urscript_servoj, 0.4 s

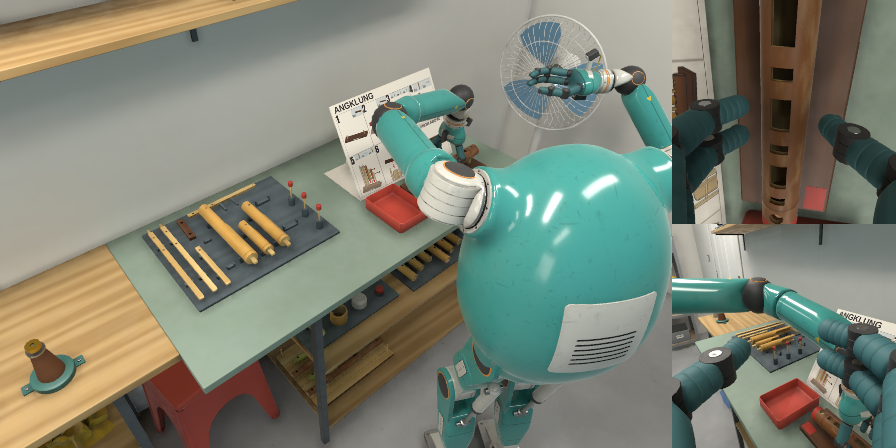R joints 35 48 6 120 -57 60 -125, 384 -117 397, 9 100 1, 100 -9 1, 46, tips 0 -32 145, 12 31 146, -12 31 146. L joints 91 30 -79 73 -98 78 -88, 548 28 78, 14 0 -99, -87 -48 -13, 48, tips 0 33 145, 12 -32 147, -12 -32 147. Torso joints 482. Base. Camera -679 564 961, 74 -11 -66, -16 -99 -2
servoj([0.6194, 0.8415, 0.1016, 2.0962, -0.9876, 1.0552, -2.1789]) # right
rq_move(162) # right
set_thumb([0.000, -0.032, 0.145]) # right
set_index([0.012, 0.031, 0.146]) # right
set_middle([-0.012, 0.031, 0.146]) # right
servoj([1.5954, 0.5205, -1.3867, 1.2803, -1.7148, 1.3654, -1.5383]) # left
rq_move(159) # left
set_thumb([0.000, 0.033, 0.145]) # left
set_index([0.012, -0.032, 0.147]) # left
set_middle([-0.012, -0.032, 0.147]) # left
set_torso([0.482])
set_base([0.000, 0.000, 0.0000])

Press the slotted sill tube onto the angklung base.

servoj([1.5668, 0.4978, -1.3960, 1.2447, -1.7308, 1.3276, -1.5483]) # left
